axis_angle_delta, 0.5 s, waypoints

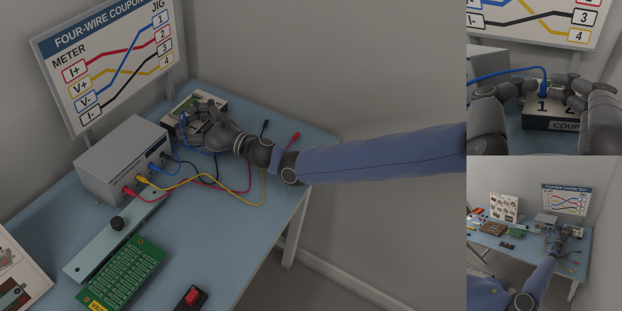R 940 -481 60, 95 31 -2, 31 -95 6, 16, tips 0 -21 159, 15 19 160, -15 17 159. Base. Camera 230 -89 759, 53 -43 -73, -63 -78 0

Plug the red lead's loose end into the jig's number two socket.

position: -9.0 -7.4 1.2; rotation: -0.86 0.48 0.16 31.6; gripper: 2.3; thumb: 0.0 -0.2 0.0; index: 0.0 0.3 0.1; middle: 0.0 0.5 0.1
base: 0.0 0.0 0.0
